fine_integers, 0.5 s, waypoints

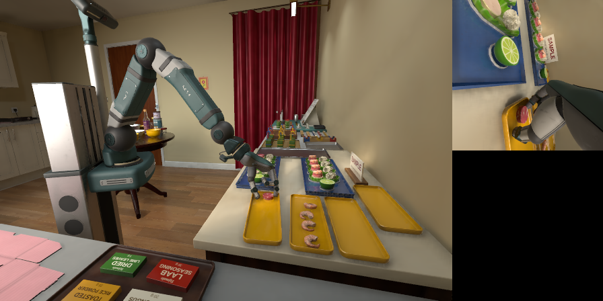R 557 -287 19, 4 -50 -87, 100 9 -1, 28, tips 15 18 125, 15 77 126, 6 44 74. Base. Camera 354 -909 314, 13 97 -23, 99 -14 -4
55673,-28683,1878,18342,20034,-4971,2753,1484,1761,12455,1476,7667,12573,587,4361,7392,0,0,0

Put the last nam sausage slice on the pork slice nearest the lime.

55642,-28732,1878,18345,20024,-4975,1726,1484,2361,12455,1476,6794,12579,579,4364,7406,-1,0,2
